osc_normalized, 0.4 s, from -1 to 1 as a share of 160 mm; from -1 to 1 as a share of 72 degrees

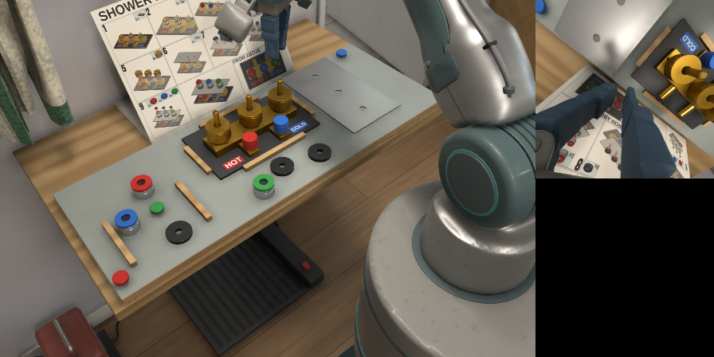R 673 -107 122, 0 1 -100, -44 90 1, 14. Camera -152 469 773, 57 -38 -73, -58 -81 -4

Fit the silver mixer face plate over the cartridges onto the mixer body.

[0.179, -0.496, -0.130, 0.001, -0.003, 0.572, 0.68]
